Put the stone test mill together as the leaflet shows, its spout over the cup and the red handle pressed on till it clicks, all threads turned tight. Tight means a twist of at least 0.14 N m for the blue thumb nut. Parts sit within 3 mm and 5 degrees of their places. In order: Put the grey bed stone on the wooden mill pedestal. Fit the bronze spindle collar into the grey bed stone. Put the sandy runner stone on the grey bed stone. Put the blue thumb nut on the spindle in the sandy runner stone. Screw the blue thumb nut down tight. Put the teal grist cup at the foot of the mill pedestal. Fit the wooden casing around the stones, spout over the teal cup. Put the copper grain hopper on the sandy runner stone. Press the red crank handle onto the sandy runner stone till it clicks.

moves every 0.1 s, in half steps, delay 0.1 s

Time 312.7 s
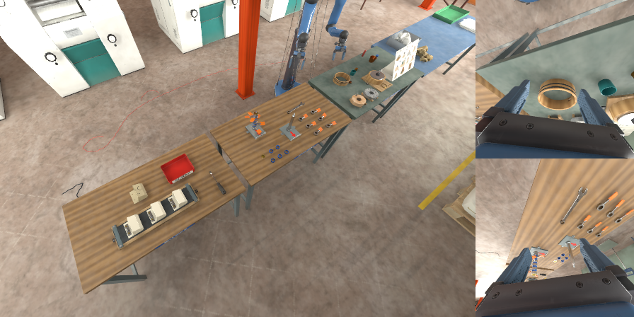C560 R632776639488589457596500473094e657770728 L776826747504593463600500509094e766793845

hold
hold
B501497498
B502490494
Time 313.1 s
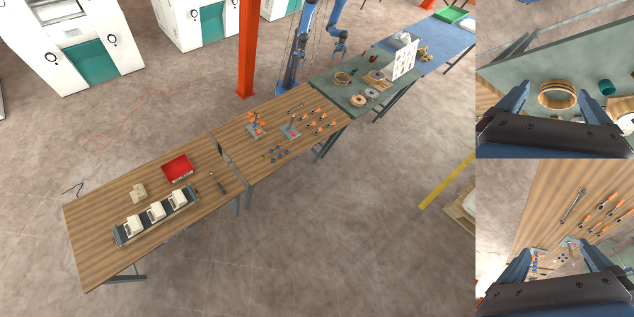C560 R632776639488589457596500473094e657770728 L776826747504593463600500509094e766793845

B502482488
B503475483
B505469479
B506462476
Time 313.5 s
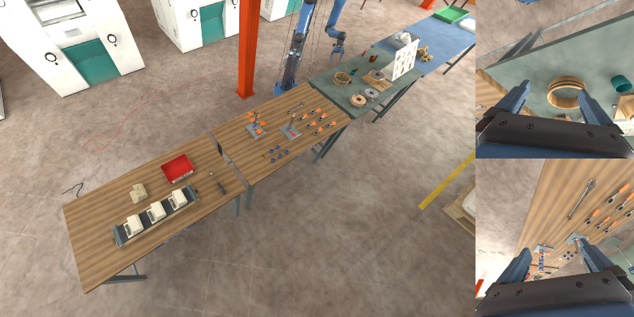C560 R615776637486589457595500468094e643770724 L763826737502593463600500504094e758793835

B506456472
B506452469
B506449466
B507446464
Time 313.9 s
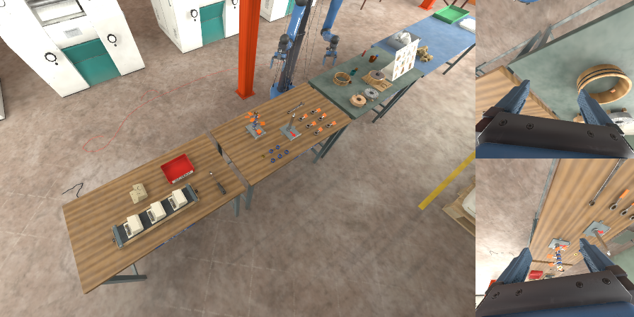C560 R585776634483589458592500461094e624770720 L741827722499593463600500496094e746793823

B507443462
B507442461
B507442461
B507442462
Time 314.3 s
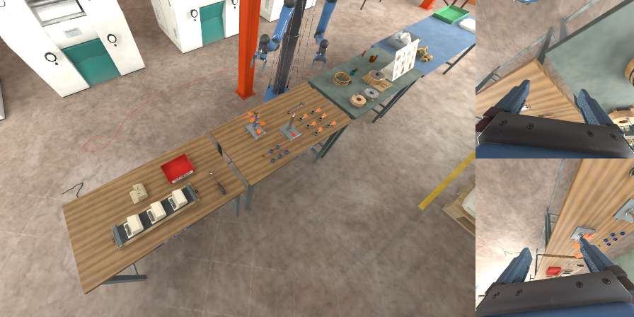C560 R541777635478589461587500450094e591770716 L707827704495593464599500484094e725793804

B507444463
L500498503 B507447465
R502496504 B507451467
B506455470
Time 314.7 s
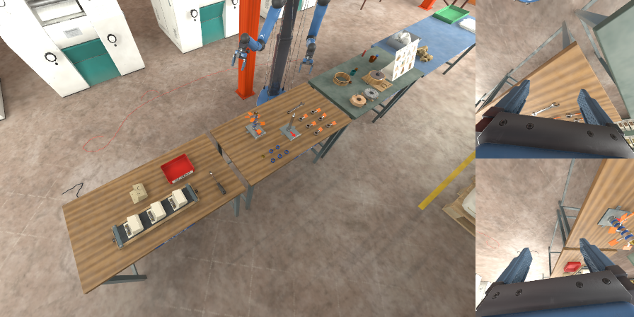C560 R500777641474589464580499441094e558770715 L672826690491593465596499473094e701793787

B505460473
B505465477
B504472482
B503479486
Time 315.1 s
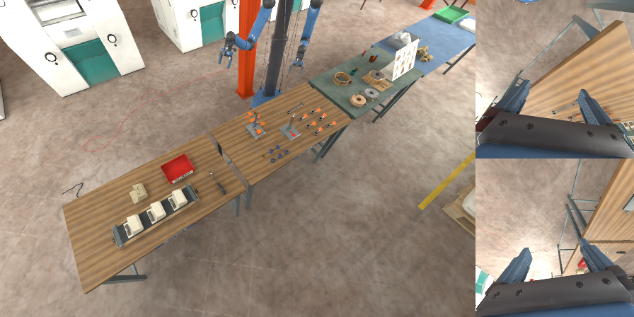C560 R471777648471589466576499434094e534770717 L647826683488593465594499466094e683793777

B502486491
B501494496
hold
hold
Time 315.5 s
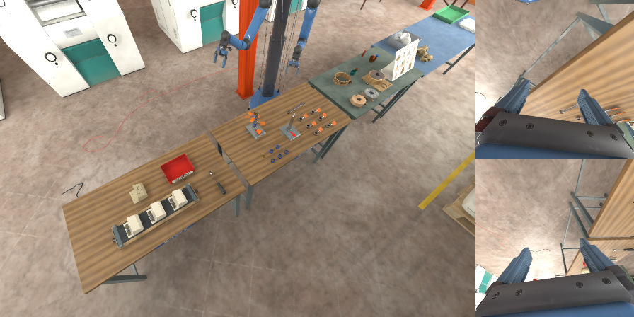C560 R463777650470589466574499433094e526770718 L639826682487593466593499464094e676793774

hold
hold
hold
hold
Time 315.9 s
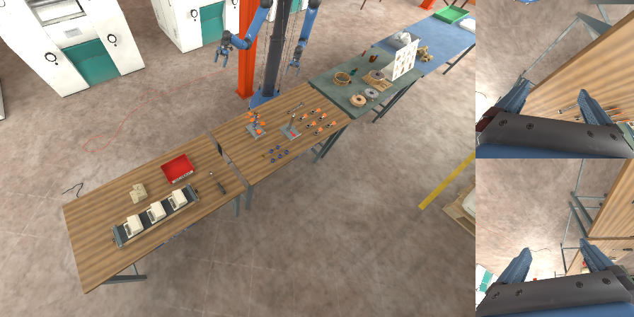C560 R465776650470589466574500433094e526770718 L641826682487593466593500464094e676793774

hold
B502497500
B504493500
B507489500
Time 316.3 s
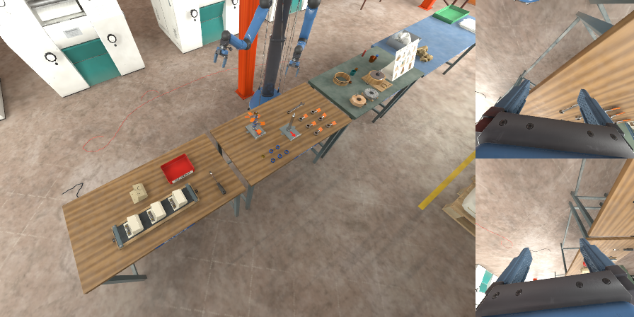C560 R464776650470589466574499433094e525770718 L640826682487593466593500464094e675793774

B509486500
B510482500
B512478500
B514476500
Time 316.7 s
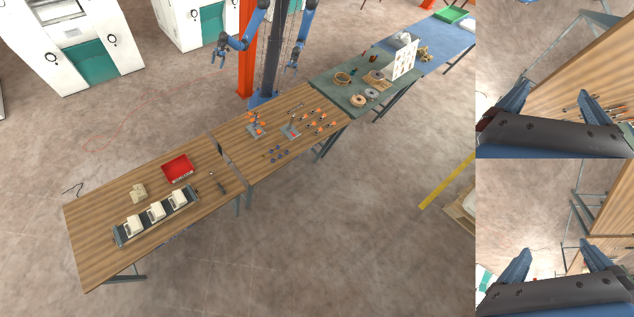C560 R457776645470589466574500433094e520770714 L633826677487593466593500464094e670793770

B516473500
B517470500
B519467501
B521464500
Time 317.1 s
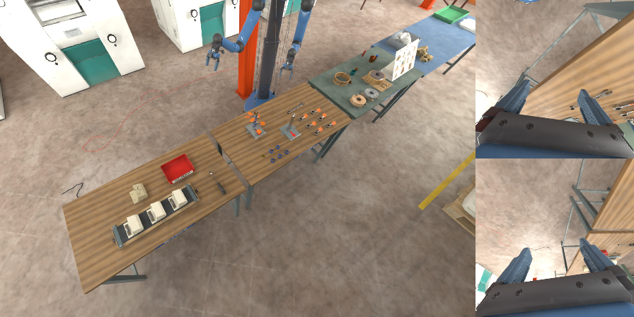C560 R445776637470589466574500433094e508770707 L621826669487593466593500464094e658793762

B523461500
B524459500
B526456500
B527453500
